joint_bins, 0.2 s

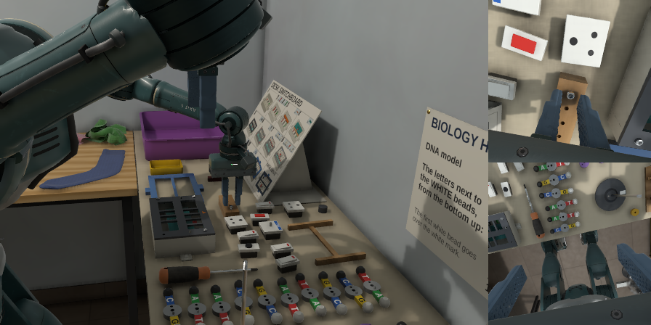R joints 120 25 -87 106 -59 97 -96, 349 -50 389, 0 0 -100, 0 -100 0, 110. L joints 68 55 -84 86 -102 77 -59, 489 332 50, 0 0 -100, -100 2 0, 20. Torso joints 406. Base. Camera 244 -726 562, 24 91 -35, 97 -24 4

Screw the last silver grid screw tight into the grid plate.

128 128 128 128 128 128 128 255 126 127 127 126 127 125 127 47 128 128 128 128
